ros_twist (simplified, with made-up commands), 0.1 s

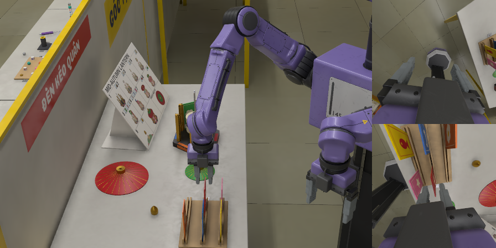R 496 -289 141, 0 0 -100, 67 -74 0, 29. L 527 181 327, 0 0 -100, 0 -100 0, 94. Base. Camera 1454 718 1239, -56 -63 -54, -73 69 -5

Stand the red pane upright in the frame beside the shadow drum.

right_twist: {linear: {x: 0.003, y: 0.001, z: -0.039}, angular: {x: 0.00, y: 0.00, z: 0.00}}
right_gripper: {position: 0.029}
left_twist: {linear: {x: 0.000, y: 0.000, z: 0.000}, angular: {x: 0.00, y: 0.00, z: 0.00}}
left_gripper: {position: 0.094}
cmd_vel: {linear: {x: 0.000, y: 0.000}, angular: {z: 0.00}}
